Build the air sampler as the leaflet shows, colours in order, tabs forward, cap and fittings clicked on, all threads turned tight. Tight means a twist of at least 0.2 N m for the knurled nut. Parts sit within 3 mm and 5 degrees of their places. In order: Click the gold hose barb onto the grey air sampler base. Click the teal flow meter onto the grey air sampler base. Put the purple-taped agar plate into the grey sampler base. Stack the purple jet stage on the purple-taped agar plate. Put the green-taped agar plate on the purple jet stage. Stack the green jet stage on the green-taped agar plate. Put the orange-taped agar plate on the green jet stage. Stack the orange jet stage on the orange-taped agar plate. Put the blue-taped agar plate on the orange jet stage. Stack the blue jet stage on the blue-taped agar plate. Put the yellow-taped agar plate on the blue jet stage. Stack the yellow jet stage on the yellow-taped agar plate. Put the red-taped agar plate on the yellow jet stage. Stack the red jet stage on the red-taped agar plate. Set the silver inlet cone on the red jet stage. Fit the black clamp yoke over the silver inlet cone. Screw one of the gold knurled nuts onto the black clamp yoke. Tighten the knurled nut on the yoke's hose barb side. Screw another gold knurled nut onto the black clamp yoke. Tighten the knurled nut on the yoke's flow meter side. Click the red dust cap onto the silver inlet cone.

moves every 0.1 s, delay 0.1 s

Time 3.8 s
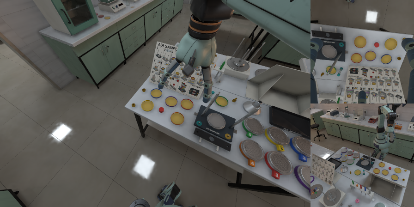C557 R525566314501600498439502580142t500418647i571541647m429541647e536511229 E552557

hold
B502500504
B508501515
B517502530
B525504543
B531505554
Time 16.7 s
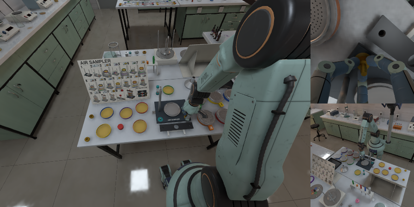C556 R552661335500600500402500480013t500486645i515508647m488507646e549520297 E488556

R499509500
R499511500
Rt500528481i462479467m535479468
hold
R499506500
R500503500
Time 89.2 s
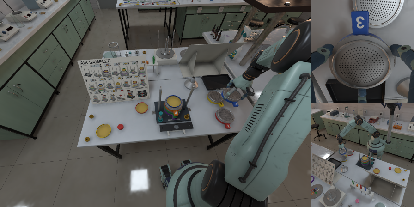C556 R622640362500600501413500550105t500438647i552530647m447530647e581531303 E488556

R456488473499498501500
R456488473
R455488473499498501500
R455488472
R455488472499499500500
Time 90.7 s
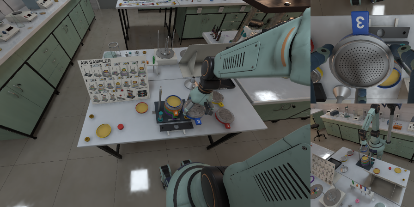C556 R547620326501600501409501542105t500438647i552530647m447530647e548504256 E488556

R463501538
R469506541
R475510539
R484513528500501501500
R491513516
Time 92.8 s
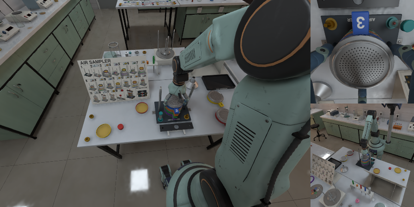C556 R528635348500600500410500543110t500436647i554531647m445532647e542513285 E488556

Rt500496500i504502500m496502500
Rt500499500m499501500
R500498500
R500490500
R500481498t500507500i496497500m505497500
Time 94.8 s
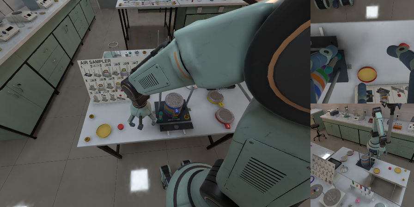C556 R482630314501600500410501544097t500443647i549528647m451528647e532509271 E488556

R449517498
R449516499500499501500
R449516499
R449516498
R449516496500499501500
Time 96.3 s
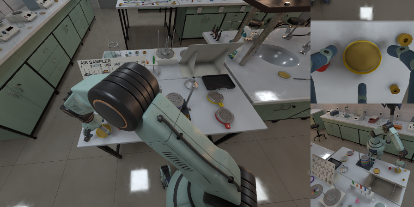C556 R420656310500600500409500541097t500443647i549528647m451528647e486542283 E488556

R500502501
R500510504
R499518507t500505500i496498500m504498500
R499520506
R500518503i496498500m504498500
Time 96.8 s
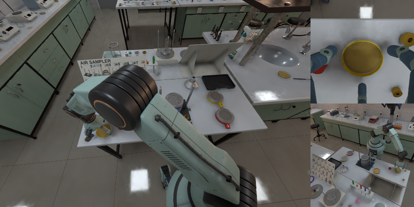C556 R420660312500600500409500541096t500444647i549528647m451528647e484545285 E488556

R500510500i496498500m504497500
Rt500502500i496498500m504497500
R500500500t500502500i496498500m504497500
Rt500504500i500500499m500501500
R500499500t500503500i496498500m504498500
R502491500t500507499i490494499m510495499
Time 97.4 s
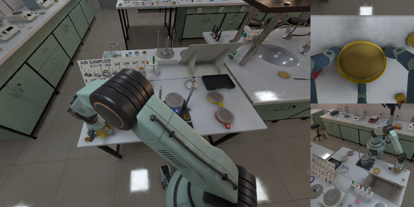C556 R420665312500600500409500541086t500449647i544526647m456525647e483547286 E488556

R506483500t500511499i484490498m516490498
R517478500
R529477501i485492498
R539476502500501499500
R544475502
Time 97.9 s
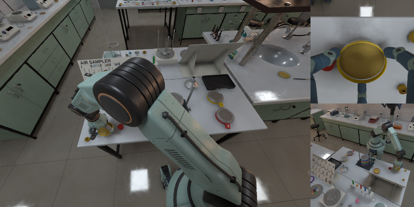C556 R427656313499600500409499541083t500450647i543524647m457524647e490538285 E488556

R545475502
R546476503
R546478503
R547479503
R547480504500501499500
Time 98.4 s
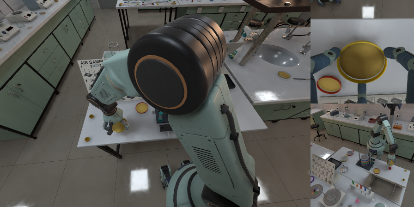C556 R452643314499600500409499542083t500450647i543525647m457524647e509522281 E488556

R547480504
R548481505
R548483505
R548483504m516493498
R548483504
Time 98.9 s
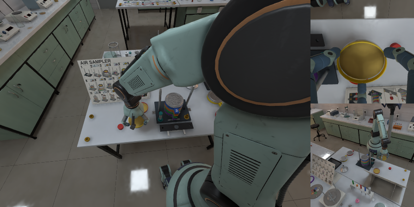C556 R478632316499600500410499543083t500450647i543525647m457524647e528511274 E488556

R549483504500501499500
R548483504
R548482508
R546483513
R542486522
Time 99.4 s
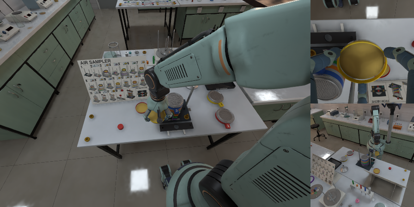C556 R502624318499600500410499543083t500450647i543525647m457525647e544505262 E488556

R538488531
R532492539500499499500
R527497544
R521504544501499499500
R515509540i484493498
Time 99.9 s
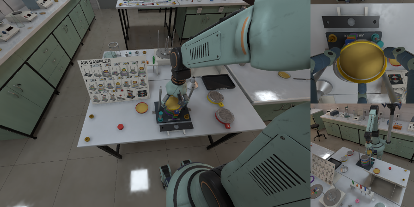C556 R524617335499600499409499542083t500450647i543525647m457525647e545506266 E488556

R510512528
R505513515
R502509506501499499500
hold
hold
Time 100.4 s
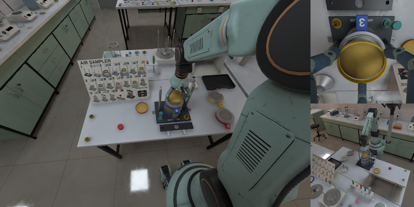C556 R529623348500600500409500541083t500450647i543525647m457525647e543510278 E488556

hold
R499509501
R499518501
R499517500
R500512500t500508499i488495499m511494498
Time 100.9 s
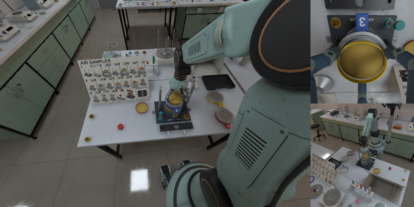C556 R529627348500600500409500541083t500450647i543525647m457525647e543511280 E488556

Rt500503500i496498500m504498500
Rt500499500i501500500m499501500
Rt500497500i503501500m498502500
Rt500495500i504502500m496502500
Rt500494500i505503500m495503500
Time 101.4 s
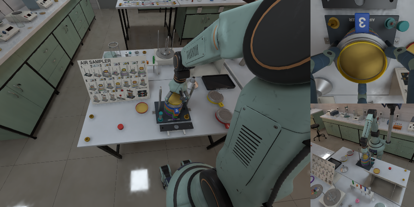C556 R529630348500600500409500541088t500448647i545526647m455526647e542512282 E488556

Rt500496500i503502500m496502500
R500498500m498501500
R500488500
R501476499
R504463497500499500500
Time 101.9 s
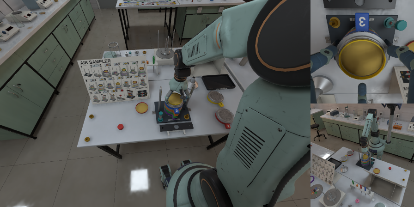C556 R529626348500600501409500541096t500444647i548528647m451528647e543511280 E488556

R509454496499497500500
R518453496499496500500
R529457498500494500500
R540471502500493500500
R548486506499493499500
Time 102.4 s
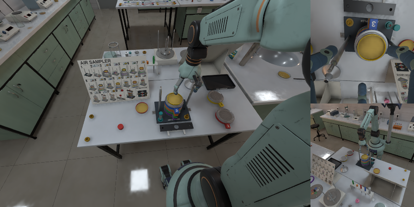C556 R539603347499600501406499534097t500444647i548528647m451528647e546506267 E488556

R552498511499492499500
R553508513500492499500
R552515514500493499500
R550518515500494499500
R550522516501494499500
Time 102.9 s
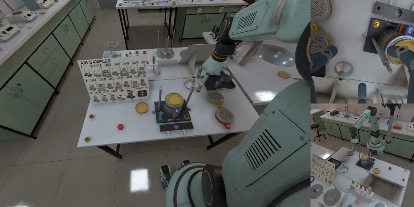C556 R566605353499600500402499521097t500444647i548528647m451528647e550508273 E488556

R549525515501493499500i501500500
R547529514500493498500
R545532513500494498500t500494500i505503500m495503500
R542535513501494499500t500490500i509505500m491505500
R540537512501494499500t500495500i505503500m495503500
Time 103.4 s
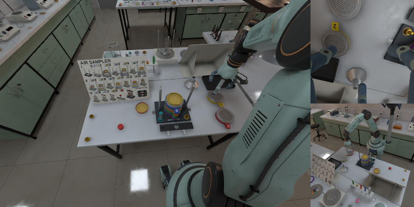C556 R592620360499600500400499508102t500441647i551529647m449529647e560515288 E488556

R540538511500495499500t500493500i506504500m494504500
R540538510500495499500
R538539510501495499500
R533537509501496499500
R523530506501497499500
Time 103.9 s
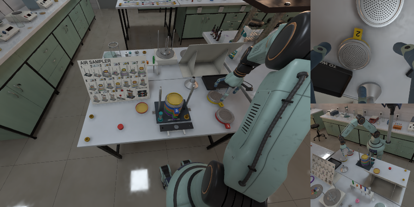C556 R613640366499600500400499498119t500432647i558534647m442534647e574528302 E488556

R512521503
R504512501
hold
hold
hold
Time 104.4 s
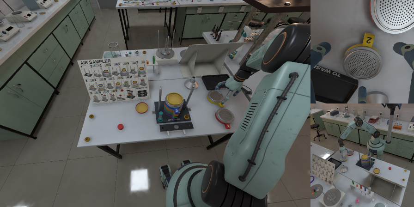C556 R618647367500600500400500496119t500432647i558534647m442534647e579534307 E488556

R497505505
R493510511
R489515518
R487518520
R490522515
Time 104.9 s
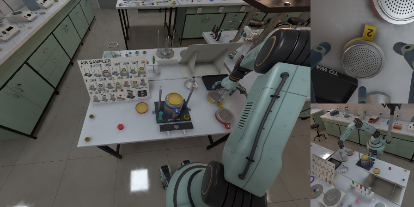C556 R614652373500600500400500496119t500432647i558534647m442534647e578537311 E488556

R495525508500500500500
R498521503
R500514501t500506500i496497500m504498500
R500507500i492495500m508495500
hold
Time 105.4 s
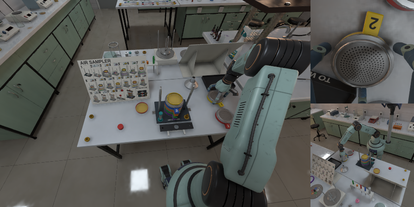C556 R612662376500600500400500496115t500435647i557533647m443533647e579545316 E488556

Ri497498500m503498500
Rt500502500i494497500m506497500
Rt500515500i479488499m521488499
Rt500526499i465480495m535480495
Rt500530498i462478493m538478493
R500500500t500529498m538479493
R500499500
R500490500
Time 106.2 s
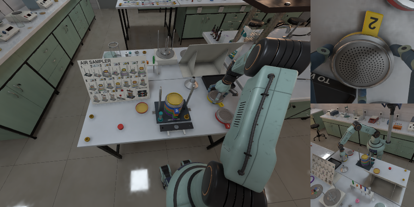C556 R612663376500600500400500496105t500439647i552530647m448530647e579545316 E488556

R498478498
R490467493500501500500
R480462487500502500500t500527498i464479494m536480494
R472464479500502500500
R467470472500503500500t500526498i465480494m535481494
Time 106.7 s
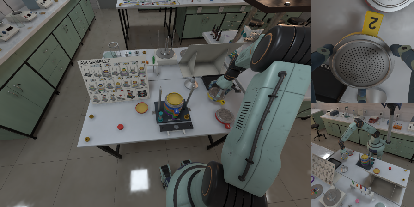C556 R606648372500600501400500498105t500438647i552530647m448530647e575536310 E488556

R467476467499503501500
R468480464499503501500
R469483462499503500500t500525499i466481495m534481495
R470483459499502500500
R471484459499502501500m533482495
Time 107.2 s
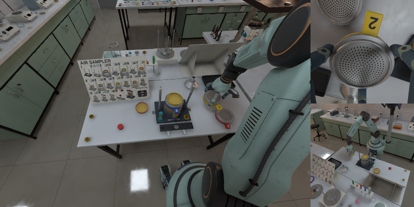C556 R588637353501600501400501504105t500439647i552530647m448530647e562518293 E488556

R471484459499503501500i467481495
R469483461
R467482463499502500500
R464479468499503500500
R461477473499503501500
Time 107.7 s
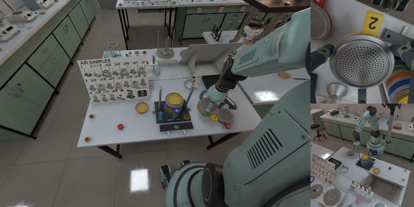C556 R571627332501600501400501509105t500439647i552530647m448530647e552507271 E488556

R458476482499503501500
R456476491499504501500
R454478503499504501500
R454483514499503501500
R457492526499503501500
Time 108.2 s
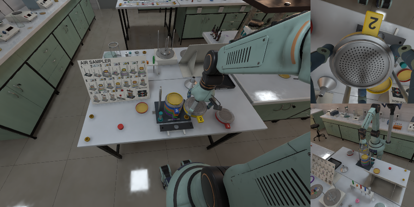C556 R548615327501600501401501515105t500439647i552530647m448530647e548504254 E488556

R462500535500503501500
R468506539500503502500
R474510538
R483511529500501501500
R490510519
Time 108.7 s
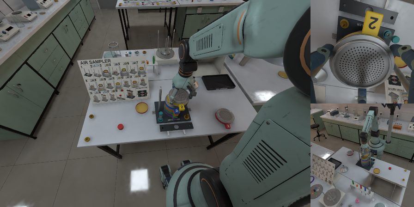C556 R531617344500600499402500520105t500439647i552530647m448530647e545507270 E488556

R495506508
hold
R500499500
hold
R500500501
R500507501
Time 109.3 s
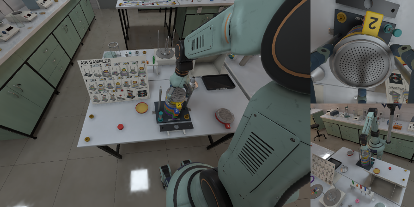C556 R529619348500600500402500520105t500439647i552530647m448530647e544509276 E488556

R499513501500501500500
R499515500
R500514500
R500511500
R500508500t500518500i475485498m525486498
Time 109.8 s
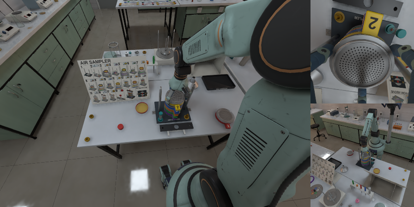C556 R529626348500600500402500521105t500439647i552530647m448530647e543511280 E488556

R500504500t500506500i491495500m509495500
R500500500t500499500i501501500m499501500
Rt500497500i503502500m497502500
Rt500495500i504502500m496502500
Rt500494500i505503500m494503500
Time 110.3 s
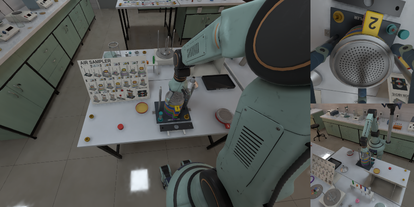C556 R528628348500600500402500521111t500436647i555531647m446531647e542511281 E488556

Rt500496500m496502500
Rt500499500i502501500
R500498500
R500490500t500501500
R500480498t500507500i495498500m504498500
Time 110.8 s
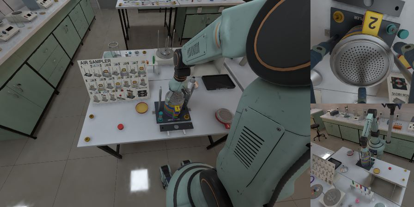C556 R528627348500600500402500521120t500432647i559533647m441534647e543511281 E488556

R499475488t500506500i491495500m509495500
R496474478i499500500m501500500
R492482465t500503500i496497501m504498501
R488492457t500501500i497498500m503498500
R482503456t500501500i497498500m503498500
